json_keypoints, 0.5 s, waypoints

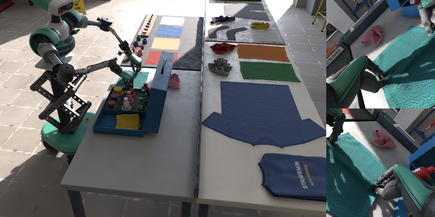R 565 -97 819, 1 6 -100, 98 18 2, 0, tips 16 35 125, 25 49 125, 2 49 124, -10 41 57, -22 42 51. L 572 115 819, 0 -5 -100, -98 22 -1, 3, tips 14 -33 125, 21 -51 126, 5 -51 125, -10 -42 57, -22 -41 51. Base. Camera 1128 -1975 2002, -13 80 -58, 99 16 0
{"right": {"points": [564.0, -103.6, 939.2, 555.2, -98.4, 819.2, 574.8, -94.8, 819.6], "thumb": [15.9, 34.6, 124.9], "index": [25.3, 49.3, 125.4], "middle": [2.4, 48.8, 124.4], "ring": [-10.2, 41.3, 56.8], "little": [-21.7, 41.5, 51.2]}, "left": {"points": [571.2, 121.1, 938.7, 560.4, 117.4, 818.7, 582.8, 112.4, 819.0], "thumb": [13.6, -32.7, 124.7], "index": [21.0, -50.6, 125.7], "middle": [5.1, -50.7, 125.4], "ring": [-10.2, -41.7, 56.6], "little": [-21.8, -41.4, 51.3]}, "base": [0.0, 0.0, 0.000]}

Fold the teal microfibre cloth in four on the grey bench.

{"right": {"points": [558.6, -104.2, 964.4, 549.8, -99.2, 844.4, 569.4, -95.5, 844.8], "thumb": [17.7, 60.1, 115.8], "index": [20.4, 37.7, 120.4], "middle": [4.7, 39.9, 119.3], "ring": [-10.4, 42.6, 55.8], "little": [-21.4, 41.5, 51.0]}, "left": {"points": [565.9, 122.0, 965.8, 556.6, 118.2, 845.8, 576.1, 113.8, 846.1], "thumb": [17.7, -57.4, 116.0], "index": [19.9, -37.2, 120.0], "middle": [4.8, -40.4, 119.5], "ring": [-10.1, -42.9, 55.8], "little": [-21.3, -41.0, 51.3]}}
